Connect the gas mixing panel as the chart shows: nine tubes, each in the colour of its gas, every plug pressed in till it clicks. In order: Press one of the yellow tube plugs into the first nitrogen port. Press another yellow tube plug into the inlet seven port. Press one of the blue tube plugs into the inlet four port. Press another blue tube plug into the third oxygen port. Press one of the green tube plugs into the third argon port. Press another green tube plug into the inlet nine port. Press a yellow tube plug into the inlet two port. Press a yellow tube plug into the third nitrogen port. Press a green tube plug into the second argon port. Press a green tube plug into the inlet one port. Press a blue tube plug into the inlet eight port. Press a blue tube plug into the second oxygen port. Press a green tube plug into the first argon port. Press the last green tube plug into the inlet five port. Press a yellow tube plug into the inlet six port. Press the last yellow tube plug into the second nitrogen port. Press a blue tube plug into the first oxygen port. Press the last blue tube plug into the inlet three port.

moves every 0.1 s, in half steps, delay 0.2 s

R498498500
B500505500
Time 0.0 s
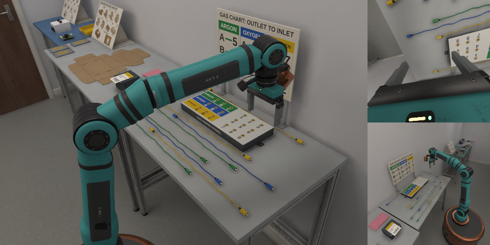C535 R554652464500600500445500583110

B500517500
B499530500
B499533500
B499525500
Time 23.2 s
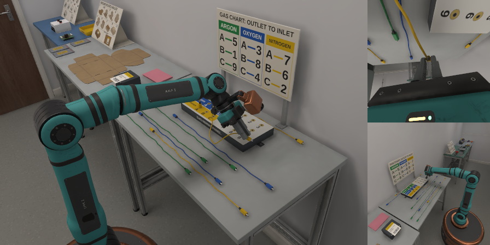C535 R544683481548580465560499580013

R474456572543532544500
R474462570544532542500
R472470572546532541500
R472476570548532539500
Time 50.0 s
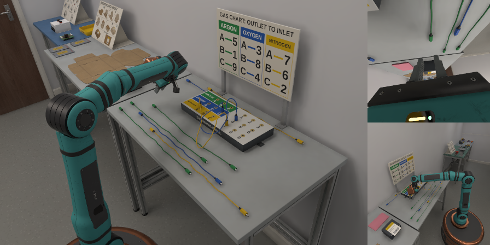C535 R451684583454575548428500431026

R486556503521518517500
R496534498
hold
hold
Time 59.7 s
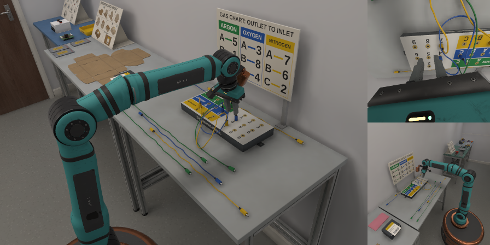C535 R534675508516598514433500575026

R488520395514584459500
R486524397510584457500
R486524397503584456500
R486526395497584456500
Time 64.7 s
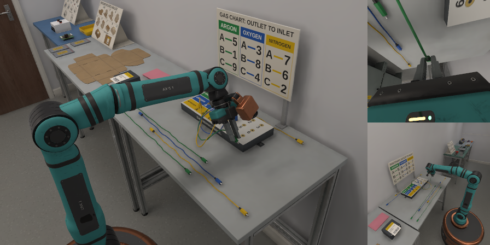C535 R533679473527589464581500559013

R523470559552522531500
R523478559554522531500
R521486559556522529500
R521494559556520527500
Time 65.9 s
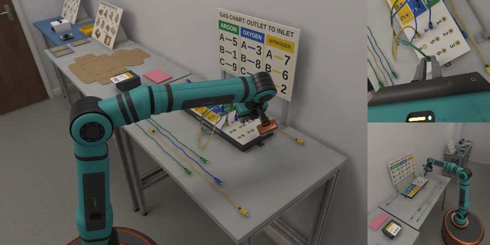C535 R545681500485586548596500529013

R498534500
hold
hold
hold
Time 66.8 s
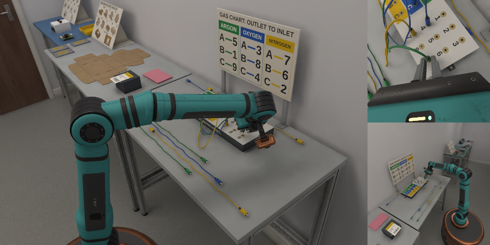C535 R545691501485582555597500526013

R496524500
R496522500
R498522500
R498522500
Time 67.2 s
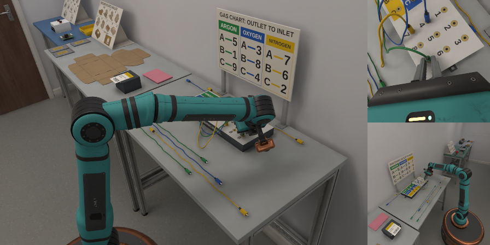C535 R545695501485582555597500526013

R498522500
hold
hold
R498504500
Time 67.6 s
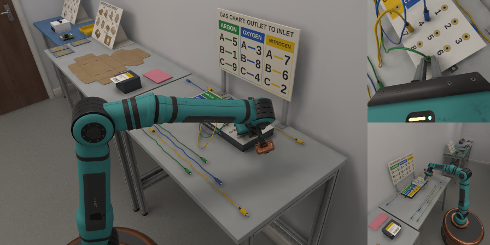C535 R545697501485581556597500526013

R496496502
R496494502
hold
hold
R498494500502500500516
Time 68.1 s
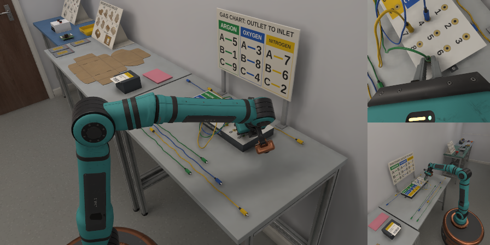C535 R545697501485582555597500526013

hold
hold
R498498500
R498494500
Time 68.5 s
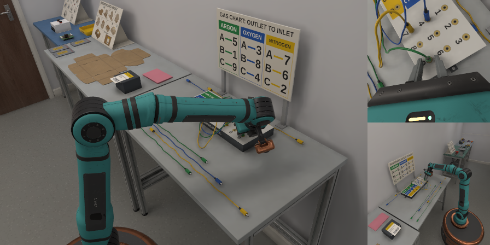C535 R544696501485582555597500526029

R498470500496498498500
R498440500494496496500
R502410500490494497500
R510398497484490495500
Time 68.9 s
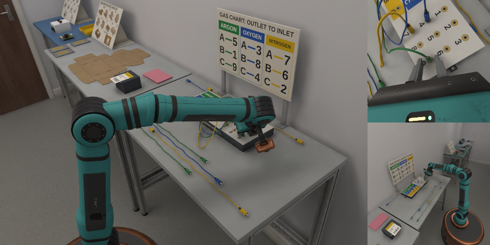C535 R545694501485582555597500526029

R538406496471482490500
R568422492457472482500
R600450490442464475500
R620474489434458468500
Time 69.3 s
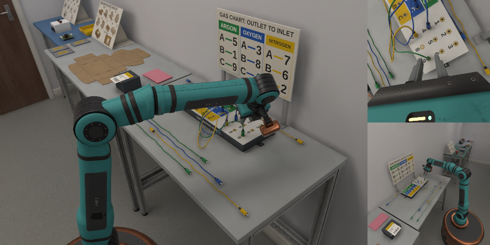C535 R548679500485589544594499533029

R632496488432456462500
R636510490433454458500
R636524488437454451500
R636538490439454447500
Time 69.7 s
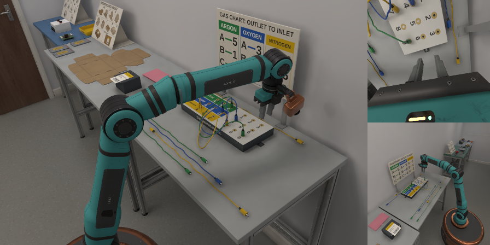C535 R568675498496600507584499554029

R634548490445454443500
R628556493449456441500
R600568494459460446500
R568576496467468456500
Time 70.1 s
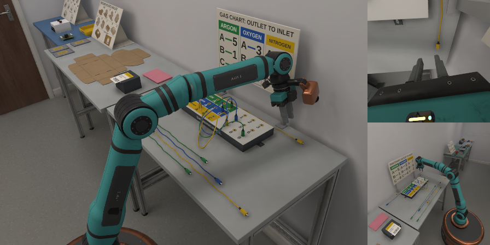C535 R591681497527593476567500574029

R534568498478476469500
R512554501487484479500
R502534500
hold
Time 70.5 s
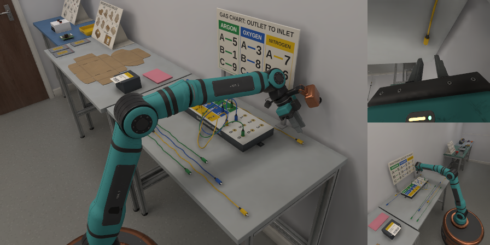C535 R602693496552579467553501585029

hold
hold
R498498500
hold
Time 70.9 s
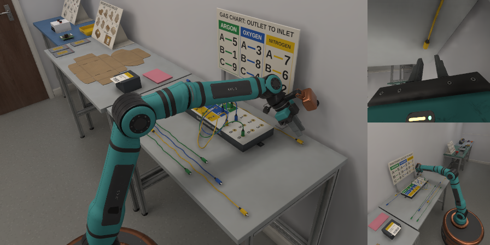C535 R602696496555577467551500586029

R498508500500502500500
R498526498500504500500
R500542498
R500548498500504498500
R498544498
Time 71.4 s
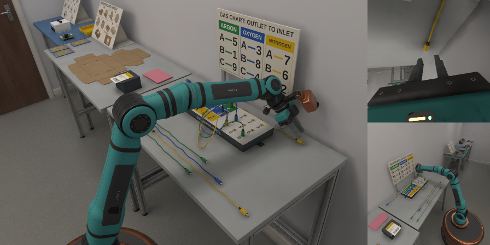C535 R602699496555577467552500586029

R496536500500502500500
R498522500
R498510500
hold
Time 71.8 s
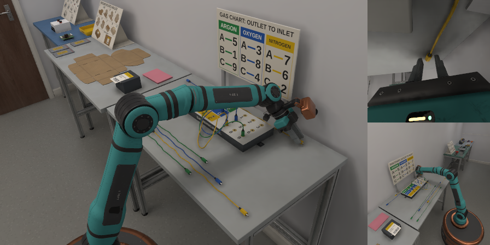C535 R602707496555577466553500585029

hold
R498498500500500500471
hold
hold
hold
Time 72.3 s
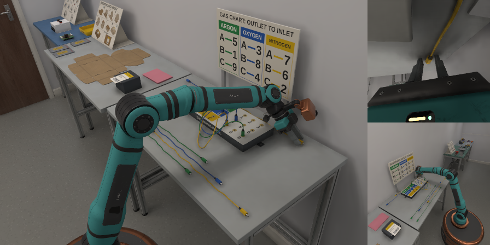C535 R602708496554577466553500585029

hold
hold
R500474494
R501448484500502498500
R507422452500504496500
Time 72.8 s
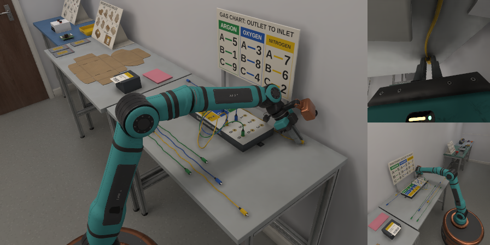C535 R602708496554577466553500585013

R513412419498508496500
R518414393498510496500
R521418379496512494500
R523424371496514494500
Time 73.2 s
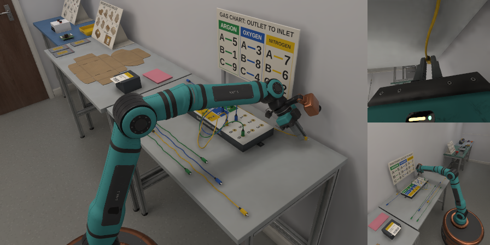C535 R604698489555576465555500584013

R524430364494514492500
R526440360494514492500
R526446358494516492500
R526452354494516492500
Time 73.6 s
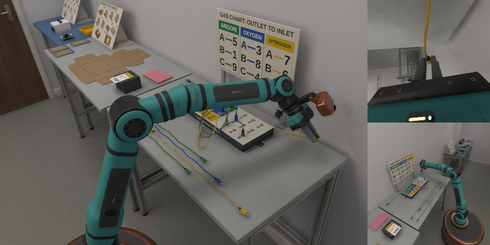C535 R607685469554574459561500580013

R526456354492516492500
R526460354491516490500
R526462354489516491500
R526464352491516490500
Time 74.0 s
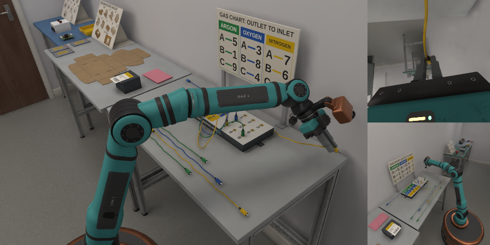C535 R612678445553570452567500574013

R526464352490516493500
R526464352492516492500
R526466354490516493500
R526466354490516493500
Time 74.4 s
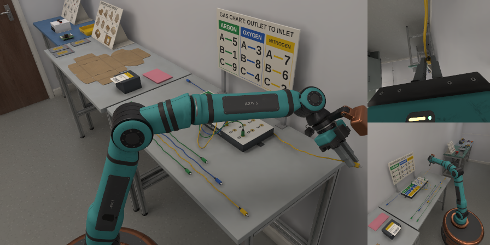C535 R617672420551565444574500568013

R526464354490516493500
R526464352490516493500
R524466354490516493500
R522466361490516493500
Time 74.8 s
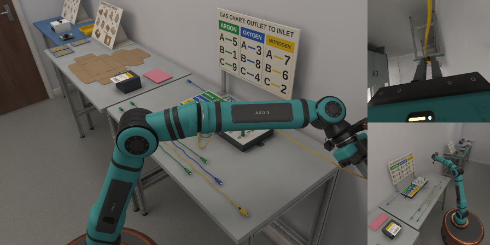C535 R621667396548561437580500561013

R521470373492514492500
R516474401494512494500
R512480429494508496500
R504486462
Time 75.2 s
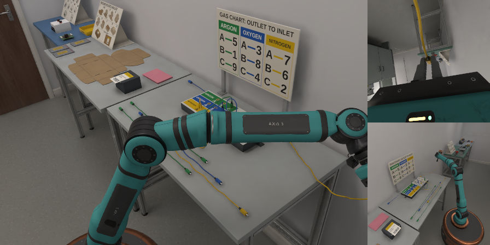C535 R626662372544556430585500553013

hold
R498494494
hold
hold
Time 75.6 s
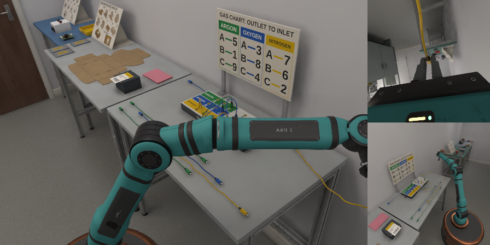C535 R627660363542553427586500550013

hold
hold
hold
R494494502
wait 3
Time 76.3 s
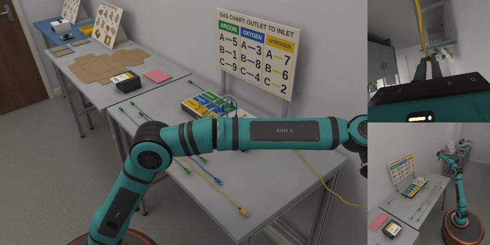C535 R627660362542553427586500550013

hold
R496468500504500502500
R496438502508500504500
R491412513514502507500
R484410531521502511500
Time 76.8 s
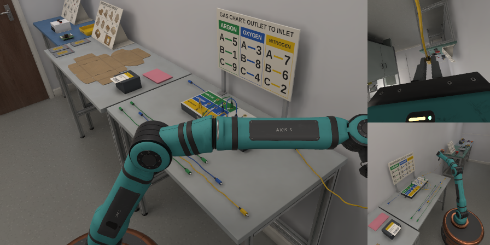C535 R627659363542553427586500550013

R468438568527502516500
R452470603533502518500
R439498628535502520500
R436514638537502520500
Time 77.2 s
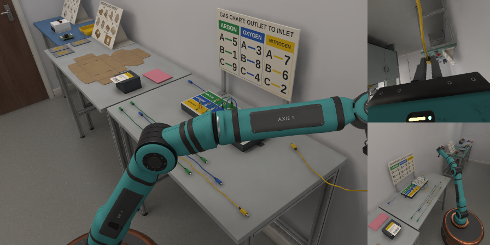C535 R625646367538563433587500549013

R434522640537502522500
R436526642537502522500
R434526642537502522500
R434524642537502522500
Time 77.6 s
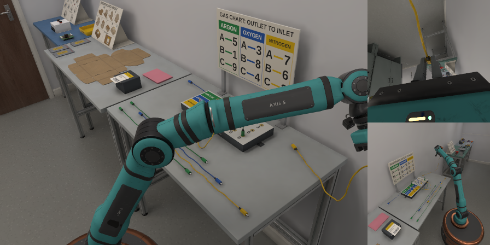C535 R616647389530579447588499548013

R432524642539502522500
R434526642539502522500
R434528642539502522500
R434526644537502520500
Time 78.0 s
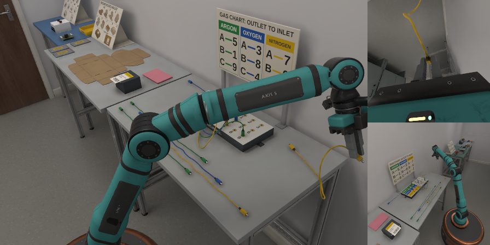C535 R606652412519591464588500547013

R432524642537502520500
R432524644539502520500
R432526642539502520500
R434526642539502522500
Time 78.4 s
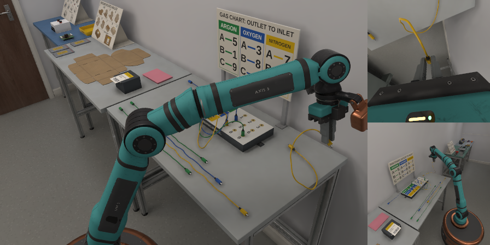C535 R596656436508598484588500547013

R432524642539502520500
R432524644539502520500
R432524644539502520500
R434526644537502520500
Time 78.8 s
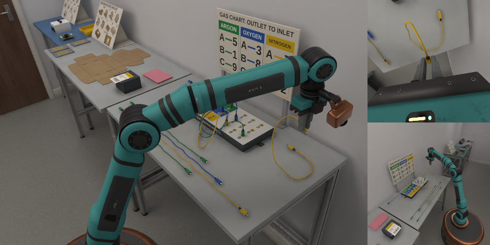C535 R585661459497600506589500546013

R434526642537502520500
R434524642539502520500
R432524642539502520500
R434524644539504520500
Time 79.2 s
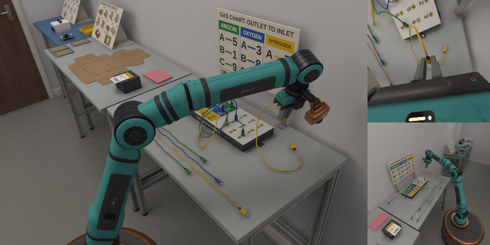C535 R575665483487595527589500545013

R434526644539504520500
R434528642539504520500
R439544628539502520500
R448564609539502518500
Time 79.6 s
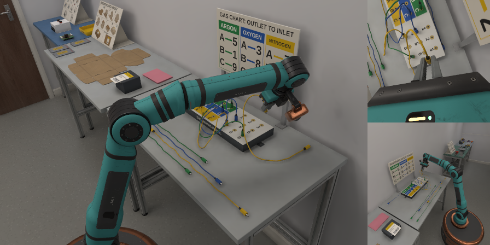C535 R565670506477585547590500544013

R466582572533504516500
R480588539527504512500
R491578515519502509500
R494560504512502507500
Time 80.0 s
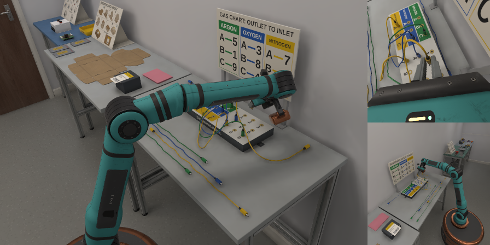C535 R556679525469570564590500543013

R496536500
hold
R498504500502500500500
hold
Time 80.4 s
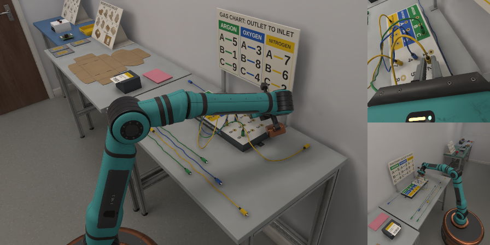C535 R555690527467563571591500542013

hold
hold
hold
hold
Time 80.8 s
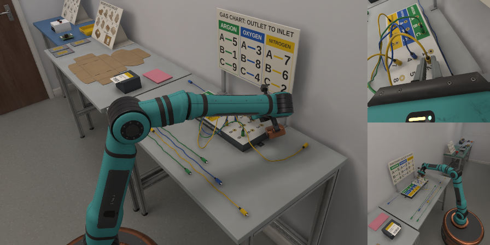C535 R555691527467562571591500542013

R498498498
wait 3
R504502502
R512508501
R520508503
R524506503
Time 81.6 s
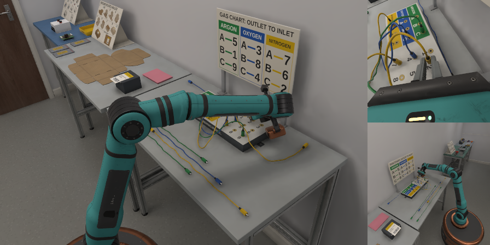C535 R556691527467562571591500542013

R516506503
R508512502
R500516500
R498518500
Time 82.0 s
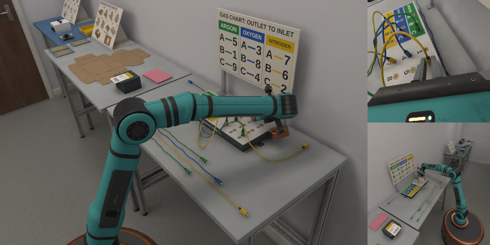C535 R560693528467562571591500542013

R498520500
R498522500
R498520500
hold
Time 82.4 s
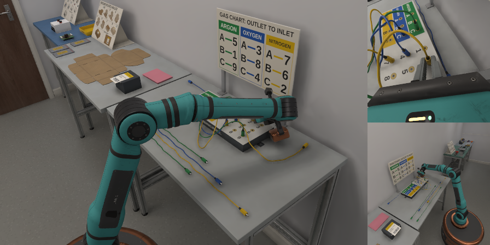C535 R560695528467561572591499542013

hold
R498502500
R498494500
hold
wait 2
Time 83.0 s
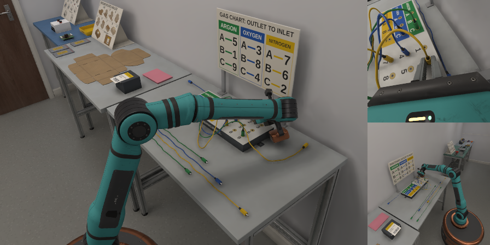C535 R560696528467561572591500542013

R498494500500500500513
hold
R498494500
hold
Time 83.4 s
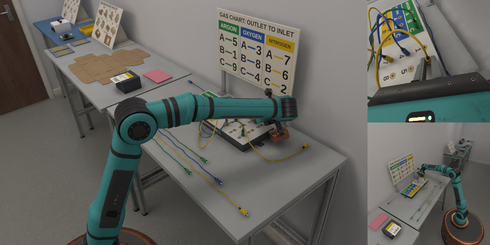C535 R560696528467562571591500542020

R496482500498498498500
R496454500494492496500
R496422498490484495500
R496398494487474491500
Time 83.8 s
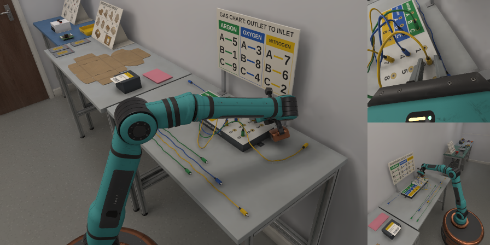C535 R560694528466562570590500543026

R495400480481462487500
R490416461473446480500
R487444441466432472500
R484468429466424464500
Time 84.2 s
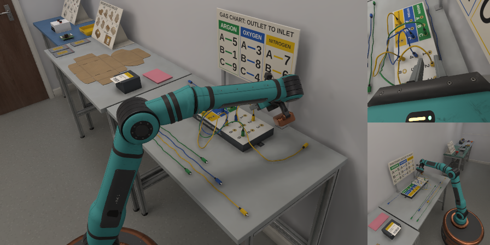C535 R559679526460570559582499557026

R483484421470420460500
R481492419474418457500
R485494421477418453500
R490496424483418451500
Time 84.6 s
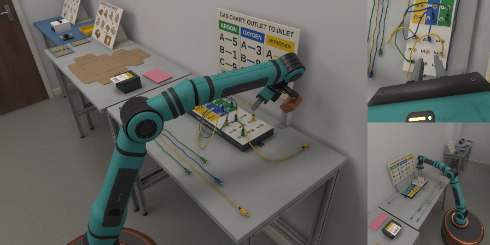C535 R557674514458587527552499586026

R496498430489418449500
R504502436495418448500
R515504443501418448500
R523508451507418448500
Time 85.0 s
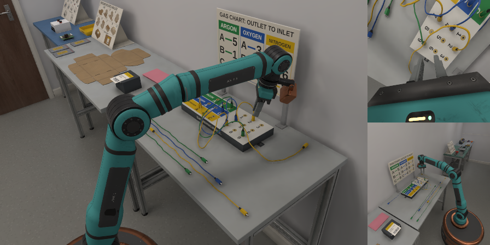C535 R556674502478597503507498600026

R534510458513420449500
R542514466519420451500
R553516473523420453500
R561520480530420456500
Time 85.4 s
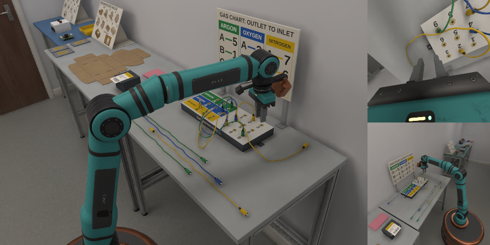C535 R560675494505600504461499592026

R569522486536420460500
R578524492540420464500
R584526495544420469500
R586528497547420473500
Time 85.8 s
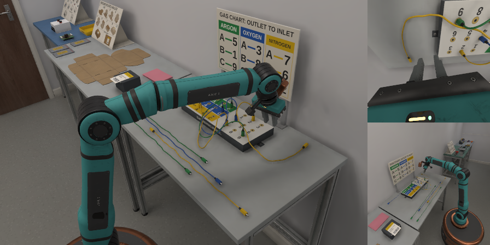C535 R571679491521594527424499565026

R586528497549420481500
R584530497551420485500
R572538496550424493500
R550554497548430497500
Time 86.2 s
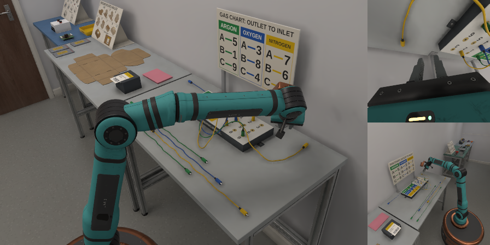C535 R585683491513580558403499523026

R526558499540442502500
R508552500530456502500
R498536500520472503500
R496518500
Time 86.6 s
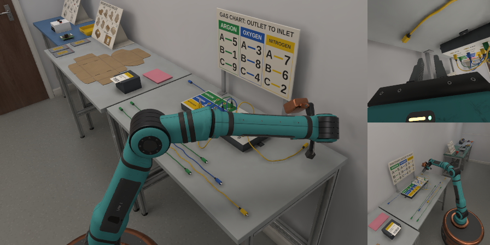C535 R593692490488562577401500485026

R496506500504494502500
hold
hold
hold
